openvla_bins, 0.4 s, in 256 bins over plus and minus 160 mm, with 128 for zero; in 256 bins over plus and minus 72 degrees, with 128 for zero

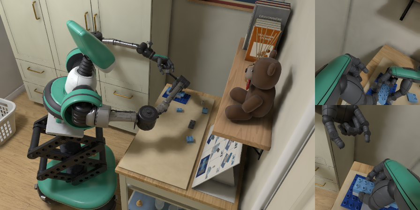R 91 -98 1670, -43 52 74, 43 -60 67, 14, tips 17 27 124, 16 66 125, 7 46 62, -10 42 56, -22 42 51. L 65 -211 1679, 33 92 -18, -89 25 -37, 35, tips 15 -12 124, 15 -81 125, 6 -44 74, -10 -40 66, -21 -39 60. Base. Camera 1057, 5 -76 -65

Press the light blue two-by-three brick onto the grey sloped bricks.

129 120 121 128 128 128 0 126 100 142 123 156 144 128 128 128 128 128 128 128 128 128 128 128 128 128 128 128 94 128 128 128 128 128 128 128 128 128 128 128 128 128 128 128 128 128 128
